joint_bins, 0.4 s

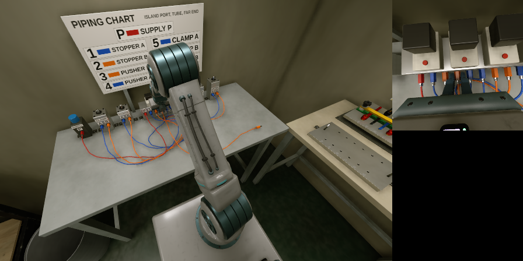R joints -9 34 -8 99 8 22 -4, 677 34 58, 42 1 -91, 2 -100 0, 13. Torso joints 480. Base. Head -24 49. Camera -6 118 638, 60 -27 -76, -41 -91 0

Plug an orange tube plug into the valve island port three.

128 127 128 129 128 127 128 0 128 128 128 128 128 128
